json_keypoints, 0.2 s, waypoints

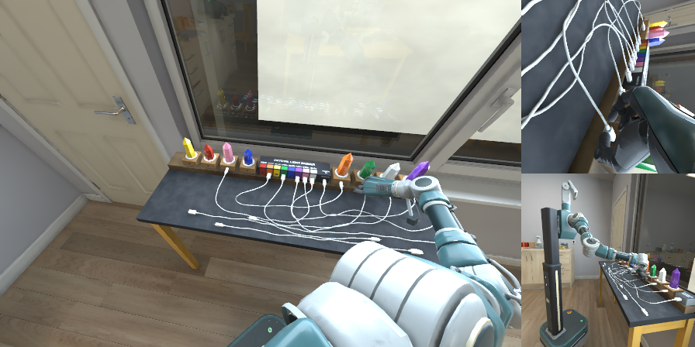R 255 -681 50, 43 -42 -80, 69 72 -1, 9, tips 19 30 107, 18 64 109, 6 44 66, -10 41 58, -22 41 52. Base. Head -35 48. Camera 114 -52 695, 55 -38 -75, -57 -82 0
{"arm": {"points": [203.6, -630.7, 146.1, 245.0, -692.0, 50.5, 265.4, -670.9, 50.3], "thumb": [19.4, 29.6, 106.7], "index": [17.9, 63.6, 108.6], "middle": [6.4, 44.1, 66.2], "ring": [-10.1, 41.4, 58.0], "little": [-21.9, 40.9, 52.4]}, "base": [0.0, 0.0, 0.000], "head": [-0.608, 0.839]}

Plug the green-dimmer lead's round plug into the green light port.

{"arm": {"points": [201.8, -629.2, 146.2, 242.2, -690.4, 50.0, 263.1, -669.2, 49.9], "thumb": [18.3, 29.7, 106.7], "index": [17.6, 64.3, 107.8], "middle": [6.4, 44.1, 72.2], "ring": [-10.1, 39.4, 62.0], "little": [-20.9, 38.9, 57.4]}}
